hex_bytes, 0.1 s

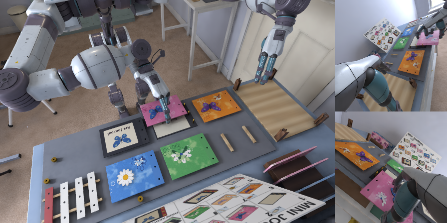R -41 631 505, 5 99 -14, 46 -14 -88, 77, tips 22 0 153, 30 52 80, 5 143 153. L 376 508 603, 0 100 0, 34 0 94, 119, tips 22 14 152, 30 -130 154, 6 -130 154. Base. Camera 1449, -2 80 60, 100 3 0

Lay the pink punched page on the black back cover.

7E886D7A783E7FE7E479A800800800800800800800800800800800800800800800000800800800800800800800800800800800800
